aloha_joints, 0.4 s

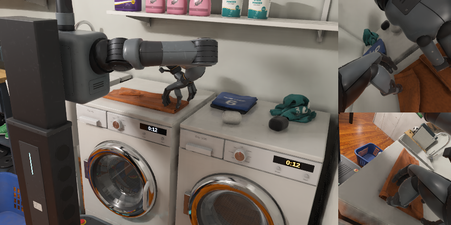R joints 60 86 -72 114 126 -51 -66, 475 -223 40, -1 3 -100, 1 100 3, 45, tips 17 16 124, 26 77 125, 6 77 125, -15 78 121. L joints 78 -3 -59 42 82 -58 -37, 612 -223 41, 6 3 -100, -6 100 3, 44, tips 17 -16 123, 26 -77 124, 6 -77 125, -15 -78 121. Torso joints 642. Base. Camera -765 -881 547, 82 44 -36, 49 -87 3
[1.357, -0.059, -1.025, 0.732, 1.432, -1.009, -0.649, 0.46, 0.017, -0.016, 0.123, 0.026, -0.077, 0.124, 0.006, -0.077, 0.125, -0.015, -0.078, 0.121, 1.040, 1.503, -1.254, 1.992, 2.200, -0.897, -1.152, 0.46, 0.017, 0.016, 0.124, 0.026, 0.077, 0.125, 0.006, 0.077, 0.125, -0.015, 0.078, 0.121, 0.642, 0.000, 0.000, 0.000]

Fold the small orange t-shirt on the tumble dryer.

[1.388, -0.094, -1.089, 0.628, 1.546, -0.967, -0.724, 0.46, 0.017, -0.016, 0.123, 0.026, -0.076, 0.125, 0.006, -0.077, 0.124, -0.015, -0.078, 0.121, 1.018, 1.472, -1.268, 1.966, 2.186, -0.886, -1.186, 0.47, 0.017, 0.016, 0.124, 0.026, 0.077, 0.125, 0.006, 0.077, 0.125, -0.015, 0.078, 0.121, 0.641, 0.000, 0.000, 0.000]
